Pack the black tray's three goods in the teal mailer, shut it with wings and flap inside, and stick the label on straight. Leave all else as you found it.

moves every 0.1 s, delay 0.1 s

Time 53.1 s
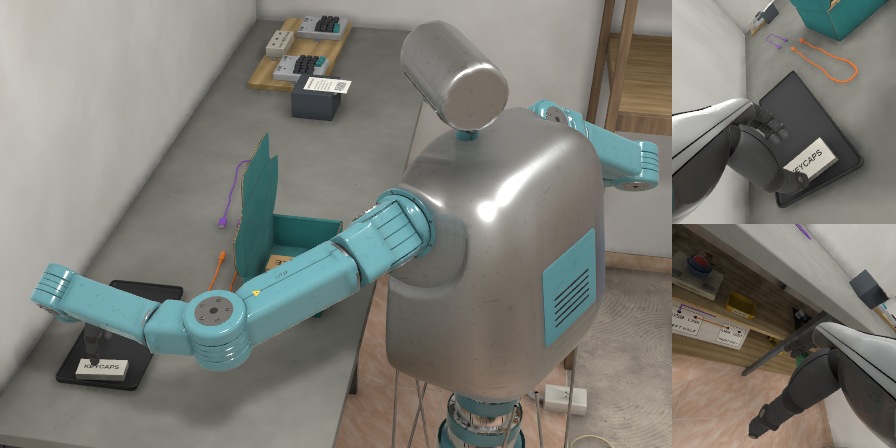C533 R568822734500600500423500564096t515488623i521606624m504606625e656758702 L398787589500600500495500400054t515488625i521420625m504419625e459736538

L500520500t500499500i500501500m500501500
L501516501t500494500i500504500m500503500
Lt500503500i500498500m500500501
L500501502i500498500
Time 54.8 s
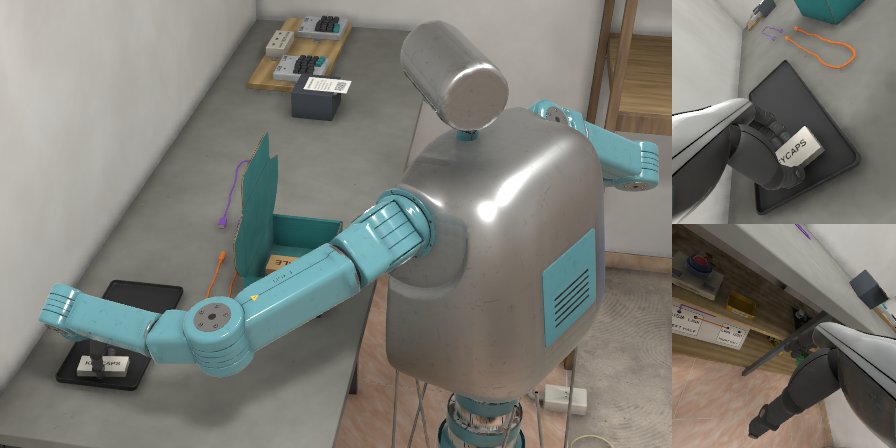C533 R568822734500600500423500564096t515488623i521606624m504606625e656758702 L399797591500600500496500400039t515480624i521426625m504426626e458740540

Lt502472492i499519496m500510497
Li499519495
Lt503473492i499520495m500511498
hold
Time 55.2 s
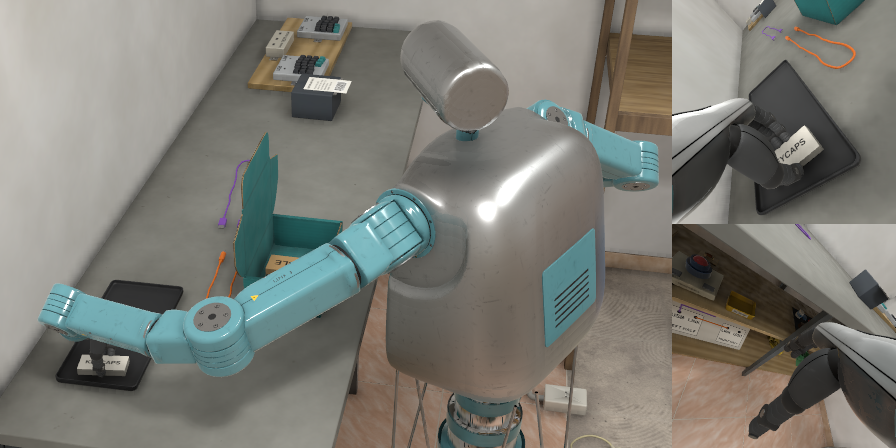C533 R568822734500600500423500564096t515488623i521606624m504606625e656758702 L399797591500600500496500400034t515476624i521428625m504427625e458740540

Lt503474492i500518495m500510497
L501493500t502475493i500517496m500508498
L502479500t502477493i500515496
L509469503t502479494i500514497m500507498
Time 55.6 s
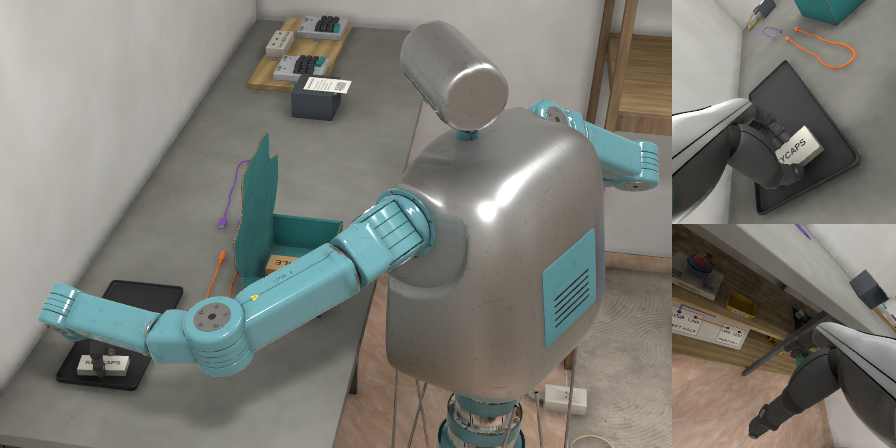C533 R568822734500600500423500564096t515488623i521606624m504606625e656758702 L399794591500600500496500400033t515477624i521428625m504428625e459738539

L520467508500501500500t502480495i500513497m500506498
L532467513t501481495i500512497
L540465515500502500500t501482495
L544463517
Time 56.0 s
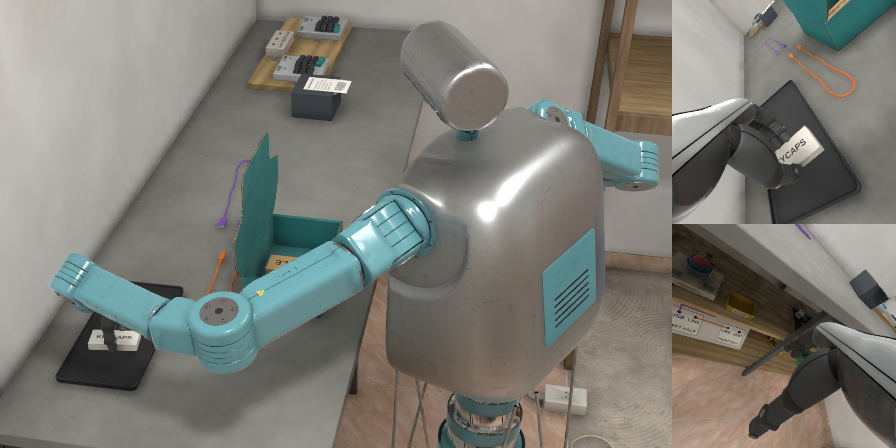C533 R568822734500600500423500564096t515488623i521606624m504606625e656758702 L407782594499600499495499400034t515477624i521428625m504428625e462732532

L545462518501501499500
L546463518501501499500
L546463517501502499500t502480495i499513497
L546463518
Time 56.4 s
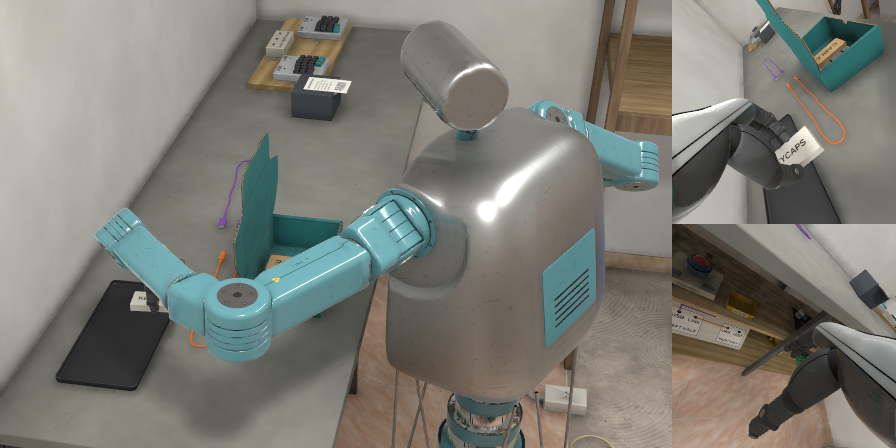C533 R568822734500600500423500564096t515488623i521606624m504606625e656758702 L429764603499600499493499400034t515477624i521428625m504428625e469717524

L545463519500502499500
L545463520
L544464522501502499500
L544465524
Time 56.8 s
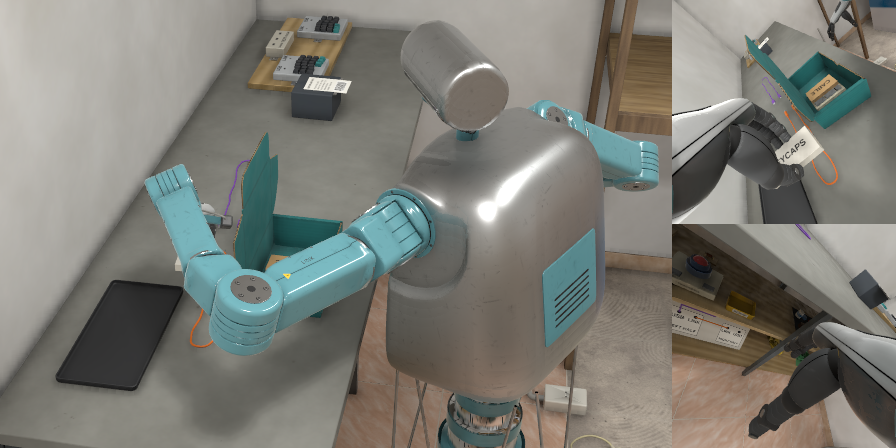C533 R568822734500600500423500564096t515488623i521606624m504606625e656758702 L446750610499600499491499400034t515477624i521428625m504428625e470716523

L542465527e464533541
L540466530500501499500e458527558
L539467534500502500500e459512569
L535471540500502500500e466497573
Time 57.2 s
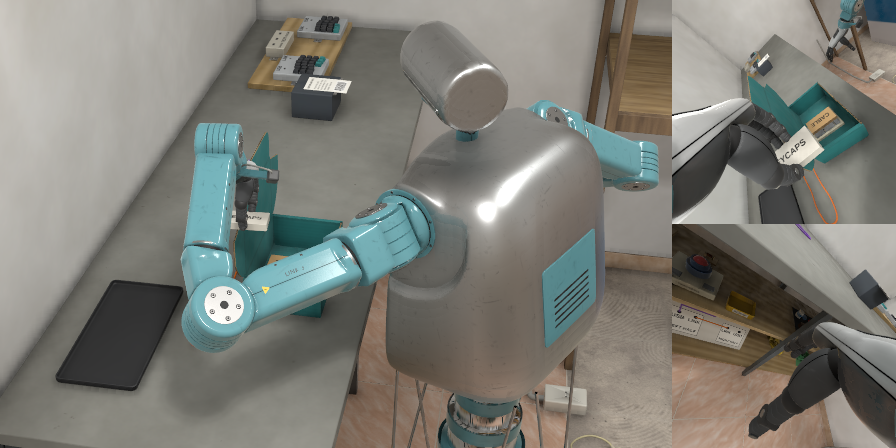C533 R568822734500600500423500564096t515488623i521606624m504606625e656758702 L464735621500600500489500401034t515477624i521428625m504428625e457727539

L530474546
L524485548500501499500
L517501546501502499500
L511520541
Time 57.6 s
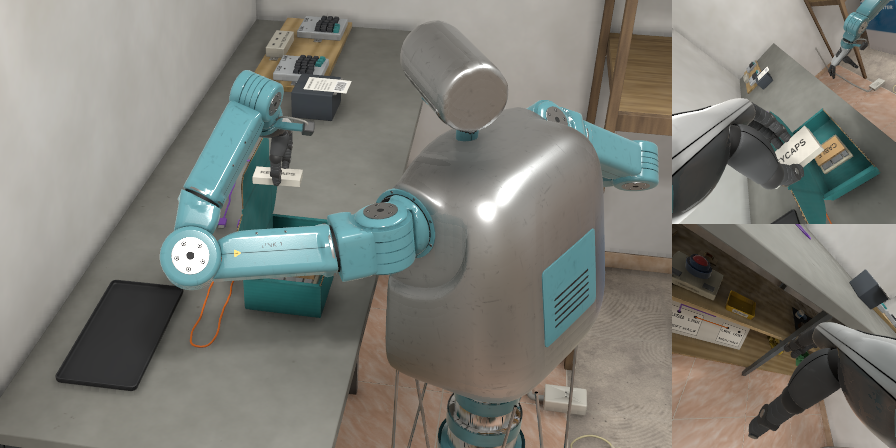C533 R568822734500600500423500564096t515488623i521606624m504606625e656758702 L477725640499600499487499401034t515477624i521428625m504428625e445723570

L508538534501501500500
L506551527501502500500
L504558520
L502561515
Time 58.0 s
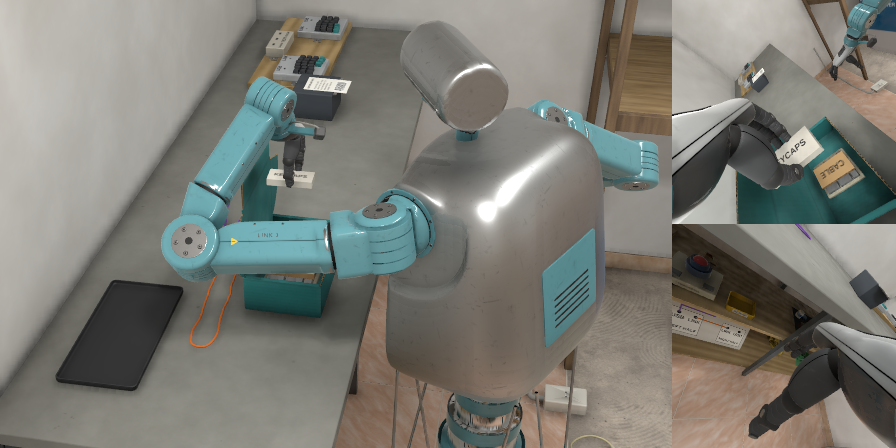C533 R568822734500600500423500564096t515488623i521606624m504606625e656758702 L481739655499600499485499401034t515477624i521428625m504428625e445731581

L500561511501502500500
L500557507
L500549504500501500500
L500534502500501500500
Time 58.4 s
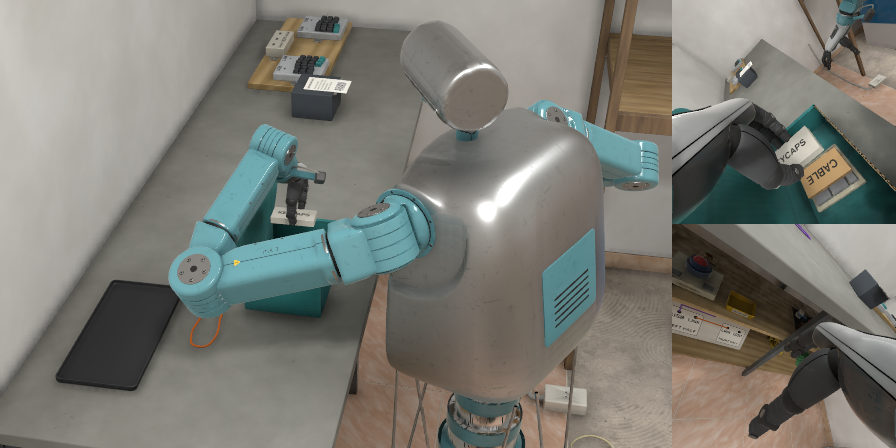C533 R568822734500600500423500564096t515488623i521606624m504606625e656758702 L482764661500600500483500402034t515477624i521428625m504428625e448746578

L500515500
Lt501479495
L500500500
hold
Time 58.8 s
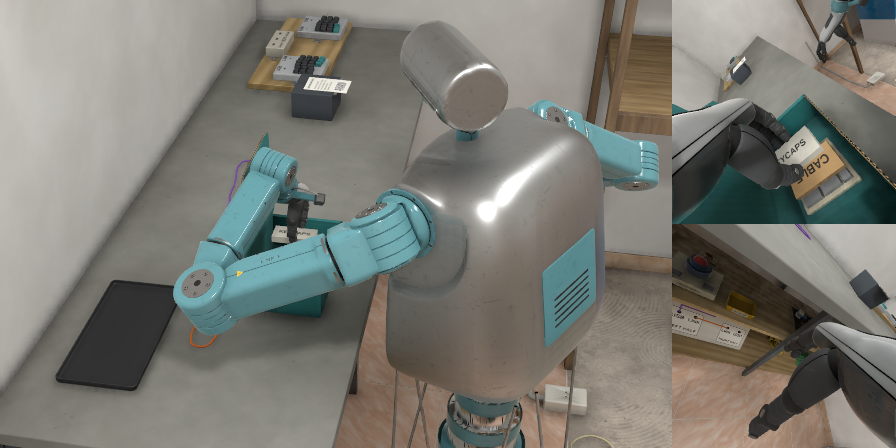C533 R568822734500600500423500564096t515488623i521606624m504606625e656758702 L482773661500600499482499402034t515477624i521428625m504428625e450750576

L499508500
L498523500
L497533500
L496535500
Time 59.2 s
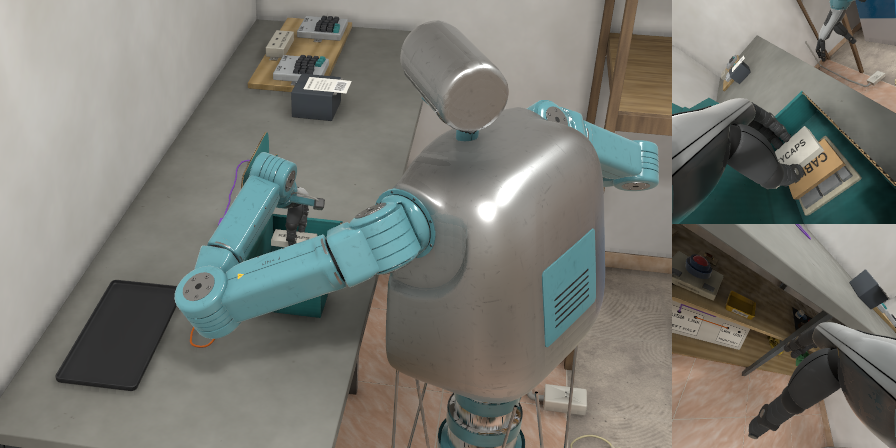C533 R568822734500600500423500564096t515488623i521606624m504606625e656758702 L482777661500600500482500402034t514477624i521428625m504428625e451752574

L497527501t502481495
L499513500
L500503500
hold
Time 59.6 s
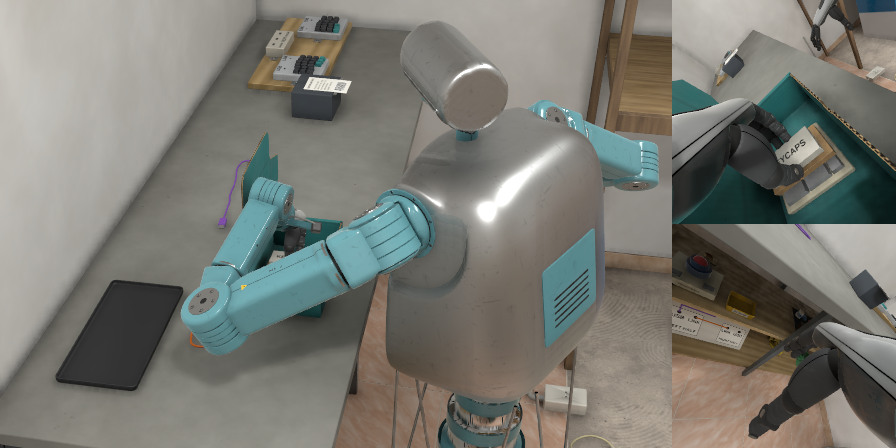C533 R568822734500600500423500564096t515488623i521606624m504606625e656758702 L480788661500600499482499402034t514477624i521428625m504428625e453757571

hold
Lt501490498i500506499m500503499
Lt501500500i500501500m500501500
L501499500t500501500i500499500m500499500
Lt500501500i500498500m500498500
L500498500t500501500i500498500m500497500
L500496500t500502500i500497500m500497500
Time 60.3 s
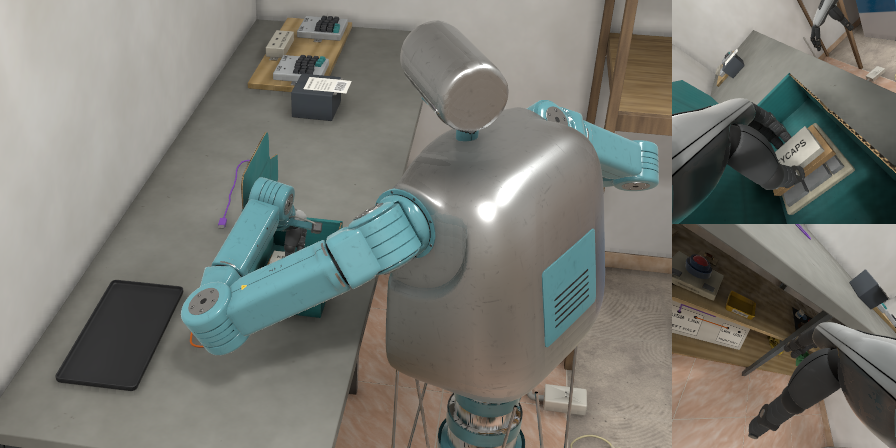C533 R568822734500600500423500564096t515488623i521606624m504606625e656758702 L481788661500600500482499402039t515480624i521426625m504426625e453757572

L500485499t500509500i500493500m500493500
L502474499t500507500m500495500
L504470500499501501500i500496500
L506472502
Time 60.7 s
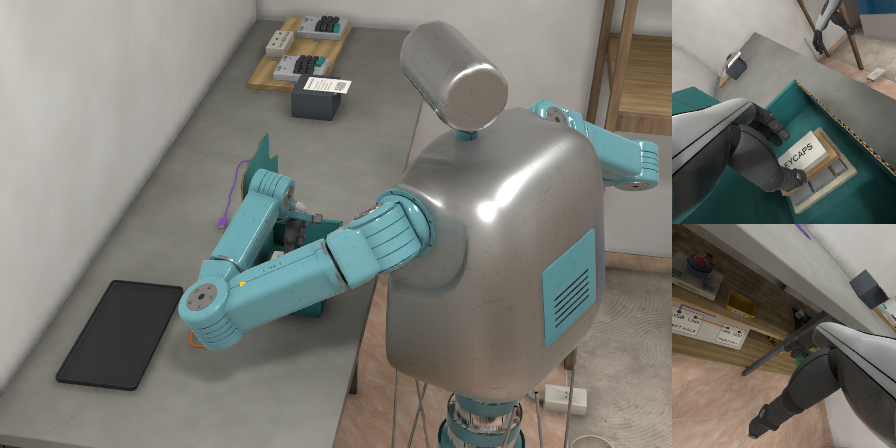C533 R568822734500600500423500564096t515488623i521606624m504606625e656758702 L481782661500600500482500402050t514486624i521420625m504420625e452754573

L504475504
L500477504
L495477500t501500500
L494478496500499499500
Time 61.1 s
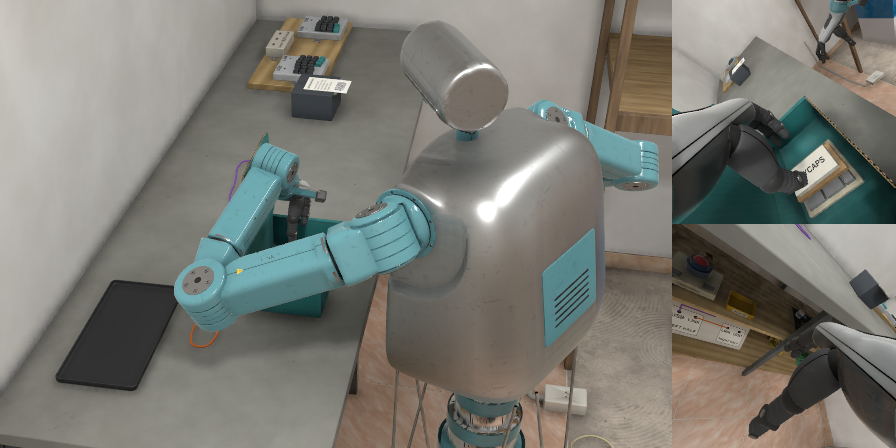C533 R568822734500600500423500564096t515488623i521606624m504606625e656758702 L482769662499600499481499402052t514487624i521419625m504420625e449748579

L496486496
L498495499
hold
hold
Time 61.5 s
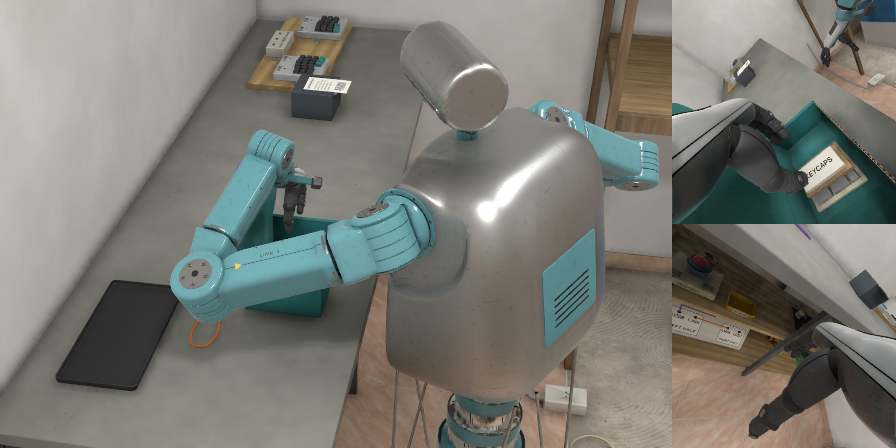C533 R568822734500600500423500564096t515488623i521606624m504606625e656758702 L481764661500600499482499402052t515487624i521419625m504420625e448746579

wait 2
R500498500 L500498500e500496498
R500494500e500500494 L500493500e501492498
R500487500501500501500e500498491 L500487499501500501500e503488498
R500481500e501492492 L501481499e505485498
